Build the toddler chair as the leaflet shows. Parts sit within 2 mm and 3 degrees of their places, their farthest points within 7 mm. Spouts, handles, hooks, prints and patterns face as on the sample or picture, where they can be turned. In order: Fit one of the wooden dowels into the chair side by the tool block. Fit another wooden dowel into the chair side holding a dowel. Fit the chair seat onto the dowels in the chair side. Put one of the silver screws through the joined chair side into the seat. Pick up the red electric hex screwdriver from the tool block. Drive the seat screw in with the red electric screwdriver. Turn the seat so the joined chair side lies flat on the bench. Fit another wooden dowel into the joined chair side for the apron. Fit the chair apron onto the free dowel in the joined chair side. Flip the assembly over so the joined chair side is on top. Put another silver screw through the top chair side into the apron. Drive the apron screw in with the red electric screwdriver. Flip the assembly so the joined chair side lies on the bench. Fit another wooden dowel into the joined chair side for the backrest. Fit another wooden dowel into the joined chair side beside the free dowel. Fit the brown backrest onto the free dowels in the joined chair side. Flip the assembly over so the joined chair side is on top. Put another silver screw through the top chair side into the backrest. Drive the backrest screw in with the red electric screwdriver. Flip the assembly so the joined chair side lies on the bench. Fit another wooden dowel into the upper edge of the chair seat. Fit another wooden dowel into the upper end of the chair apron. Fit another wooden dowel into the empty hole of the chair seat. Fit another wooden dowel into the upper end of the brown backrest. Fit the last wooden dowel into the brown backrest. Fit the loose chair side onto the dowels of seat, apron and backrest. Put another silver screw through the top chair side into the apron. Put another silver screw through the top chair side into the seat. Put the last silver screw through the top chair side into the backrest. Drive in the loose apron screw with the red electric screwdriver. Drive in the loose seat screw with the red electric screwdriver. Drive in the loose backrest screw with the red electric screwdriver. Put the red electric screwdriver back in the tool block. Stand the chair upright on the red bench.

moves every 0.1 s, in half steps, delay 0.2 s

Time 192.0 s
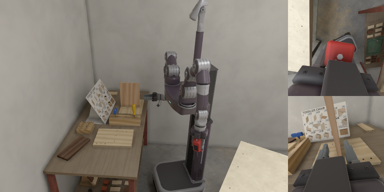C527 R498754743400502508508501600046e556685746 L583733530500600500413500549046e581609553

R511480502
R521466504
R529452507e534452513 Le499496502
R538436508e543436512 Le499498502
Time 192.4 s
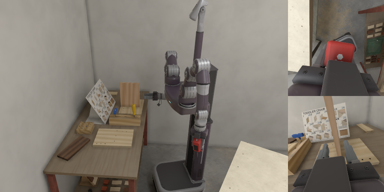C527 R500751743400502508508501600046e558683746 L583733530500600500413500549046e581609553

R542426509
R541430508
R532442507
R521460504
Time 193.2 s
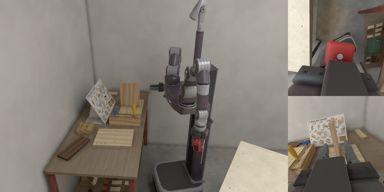C527 R513729746400502508508501600046e573660746 L584733530500600500413500549046e581609553

hold
B501501501
B505507510
B512518527
R494498494 B520530544
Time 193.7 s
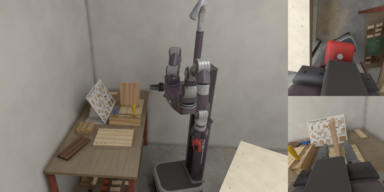C527 R513729745400502507508501600046e573660745 L584733529500600500412500548046e581609553

B525538555
B527541559
B526539556
B521533547
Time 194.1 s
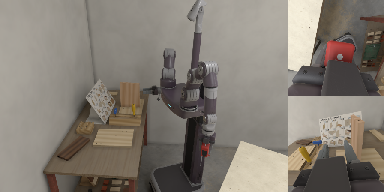C527 R497730724400502496496501600046e556660731 L593732518500600500407500538046e587610540

B514522532
B506509514
hold
hold
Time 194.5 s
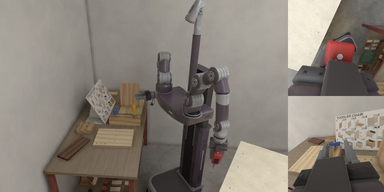C527 R480729692402502481481501598046e539660710 L605733503500600501403500524046e596609526

hold
hold
hold
hold
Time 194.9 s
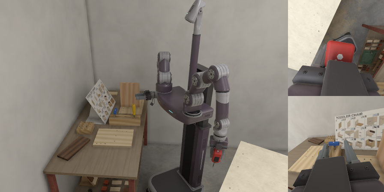C527 R481730695402502481481501598046e538660710 L606732505500600500403500524046e597609526

R499500502
hold
hold
R490498508
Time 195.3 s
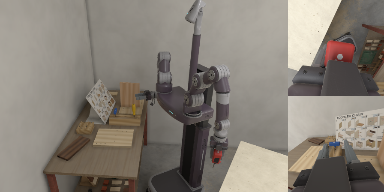C527 R481729694402502481481501598046e538660710 L606733504500600500403500524046e597609526

R477496516
R456494526499500497500
R437492533501502496500
R417492534501504491500
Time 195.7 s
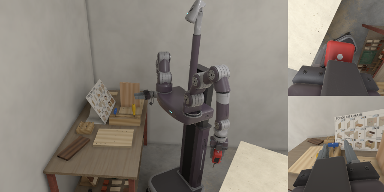C527 R477729697402503481481501598046e536659710 L606733504500600500403500524046e597609526

R403494527500504486500
R395496514501504481500
R395496500503506478500
R397496482504508476500
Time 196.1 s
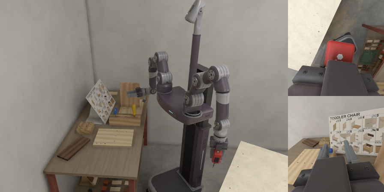C527 R459728703402511482483502598046e521654708 L605733504500600500403500524046e597609526

R402498466503508473500
R407502452501506469500
R418504446501506469500
R452502463501504481500e457468460 Le498498503
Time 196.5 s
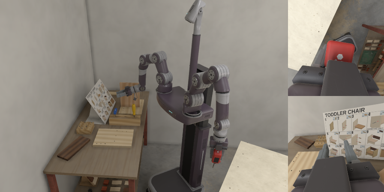C527 R436728698405530487487503599046e504645698 L605733504500600500403500524046e597609526

R484500487e467482500 Le497500505
Re467488517
Re468490519
hold
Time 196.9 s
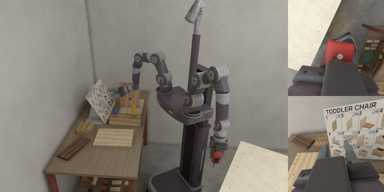C527 R428728692409540489490504599046e494638690 L605733504500600500403500524046e596610526

Re464492522
R501500498
hold
hold
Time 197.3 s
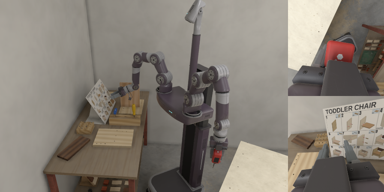C527 R428728692409540489490504599046e492638690 L605733504500600500403500524046e596610527

hold
R498500499501500498475
R471502478502502489500
R436504452501506477500
R417504437502508468500
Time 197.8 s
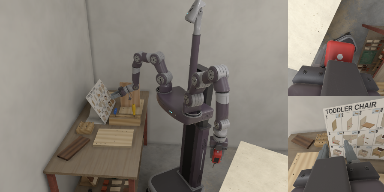C527 R428729692409541489490504599038e492638690 L605733504500600500403500524046e596610527

R414502434502506468500
R417504433502506468500
R419504437502508468500
R422512441503508471500
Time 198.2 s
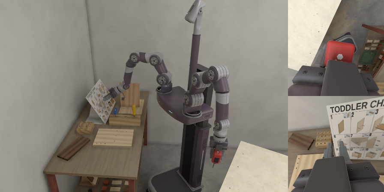C527 R411730680419559494495504600021e484633675 L605733504500600500403500524046e596610527

R424520445503506471500
R443522462502504479500
R468518483501502488500
R481514492500500493500
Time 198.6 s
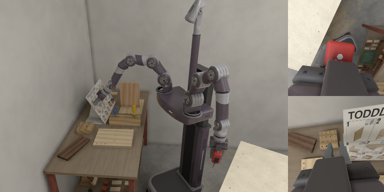C527 R393733666435576499501502600021e474635663 L605733504500600500403500524046e596610527

R486514493501500496500
R484514492501500496500
R481514492501502496500
R481516497502502494500
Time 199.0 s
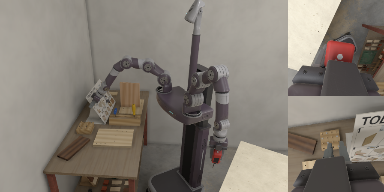C527 R387737662441580500502501600021e467639661 L605733504500600500403500524046e597610527

R478522490500500493500
R470546480498500489500
R462570477498502489500 Le498502503
R471582478498500492500
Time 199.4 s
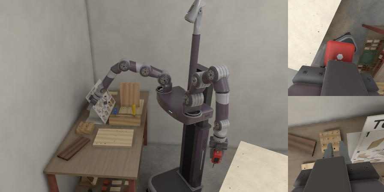C527 R383742660444583502503500600021e462643658 L605733504500600500403500524046e597609526

R484570487501500496500
R494548494
R501530498
R502512501
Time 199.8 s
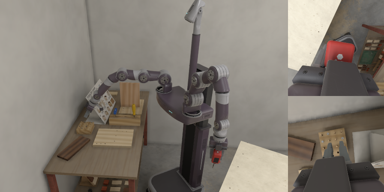C527 R377756656450587502504500600021e459663656 L605733504500600500403500524046e597609526

hold
hold
hold
hold
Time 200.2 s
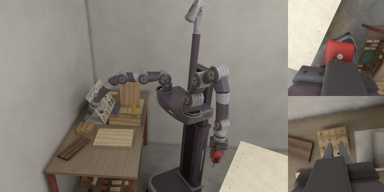C527 R377762655450587502504500600021e458667655 L605733504500600500403500524046e597609526

hold
R503496502
hold
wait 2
R499504502
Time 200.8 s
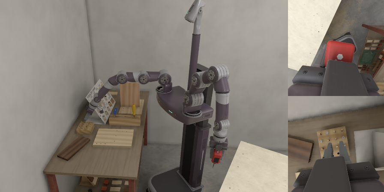C527 R377762655450587502504500600021e458667655 L605733504500600500403500524046e597609526

R499512502
R500522500
R500530500
R500534500
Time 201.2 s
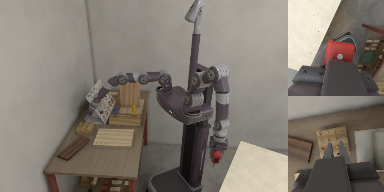C527 R377763655450587502504500600021e458669655 L605733504500600500403500524046e597609526

R500534500
R502528501
R502520501
R502514501
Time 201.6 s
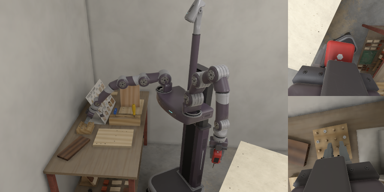C527 R376772655450587502504500600021e459677655 L605733504500600500403500524046e597609526

R502508501
hold
hold
hold
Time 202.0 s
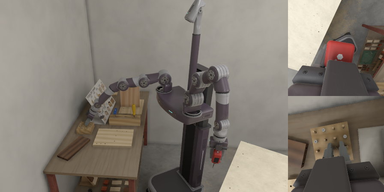C527 R377775655450587502504500600021e460681655 L605733504500600500403500524046e597609526

R501498503497500501479
hold
R502498501500500500500
hold
hold
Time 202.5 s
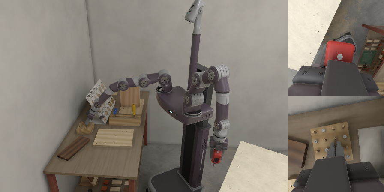C527 R376774655450587502504501600006e460681656 L605733504500600500403500524046e597609526

hold
R501492503
R501482503
R505466503
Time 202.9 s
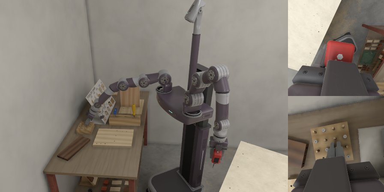C527 R377774655450587502504500600006e460681655 L605733504500600500403500524046e597609526

R513450506
R526434512
R541426522
R558428536
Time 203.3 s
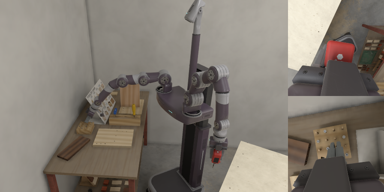C527 R377768656450586502504500600006e459672656 L605733504500600500403500524046e597609526

R568438543
R554458541501502498500
R533478529
R523488523
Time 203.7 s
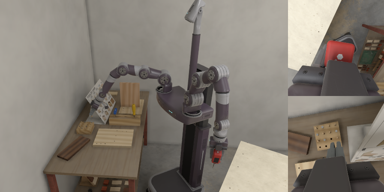C527 R389753662449586502504500600006e461649660 L605733504500600500403500524046e597609526

R522490522498498499500
R524488521498498499500
R524486521
R525486524
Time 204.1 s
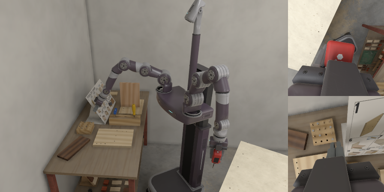C527 R395749667450586503505499600006e463642663 L605733504500600500403500524046e597609526

R539482545500504500500
R559480570500508500500
R567482588500518500500
R565488598498532499500
